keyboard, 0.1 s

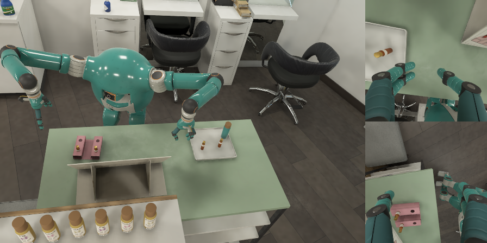R -549 1116 1001, 7 99 8, -8 -7 99, 126, tips 0 -75 145, 12 74 147, -12 74 147. L 154 1145 959, -2 100 2, -95 -1 -30, 44, tips 0 31 145, 12 -30 146, -12 -30 147. Base. Camera 1265, 10 73 68, 99 -13 0

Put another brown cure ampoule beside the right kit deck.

L> d23 w4
